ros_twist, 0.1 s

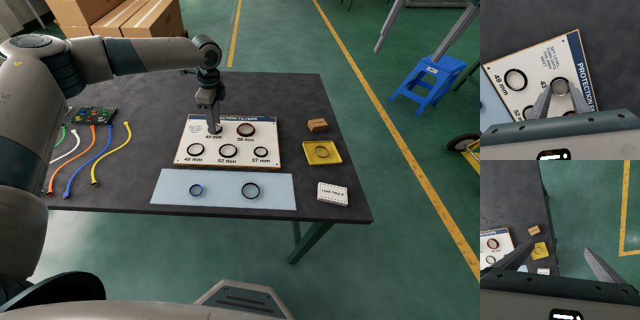R 749 -341 1096, 0 0 -100, -20 -98 0, 128. L 676 188 833, 0 1 -100, 100 -8 0, 44. Camera 131 11 1338, 62 9 -78, 15 -99 0

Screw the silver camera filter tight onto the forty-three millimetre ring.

right_twist: {linear: {x: 0.000, y: 0.000, z: 0.000}, angular: {x: 0.00, y: 0.00, z: 0.00}}
right_gripper: {position: 0.128}
left_twist: {linear: {x: 0.000, y: 0.000, z: 0.000}, angular: {x: -0.04, y: 0.00, z: -2.03}}
left_gripper: {position: 0.039}
